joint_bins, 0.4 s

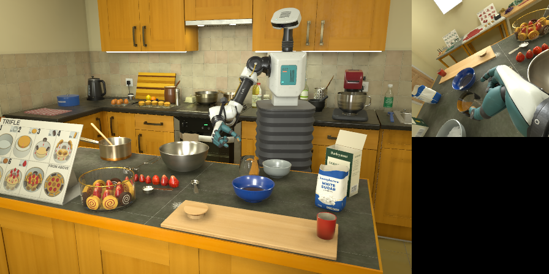R joints 19 26 94 37 -47 66, 627 -319 151, 56 70 -44, 75 -65 -8, 47, tips 15 5 122, 15 90 126, 6 44 75, -10 40 66, -21 39 60. Torso joints 446. Base. Camera 2084 -346 557, -97 -6 -25, -6 100 -1

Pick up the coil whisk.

118 180 154 127 47 221 70 128 138 122 129 115 119 128 128 125 128 128 126 128 128 126 128 128 128 128
